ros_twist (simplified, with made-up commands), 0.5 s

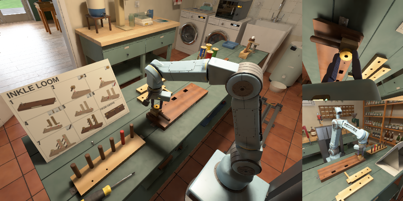R 513 138 83, -1 0 -100, 85 52 -1, 30. Camera 140 576 601, 51 -57 -65, -72 -70 5

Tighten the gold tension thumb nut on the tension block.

twist: {linear: {x: -0.001, y: -0.028, z: 0.000}, angular: {x: -0.03, y: -0.02, z: -2.01}}
gripper: {position: 0.000}
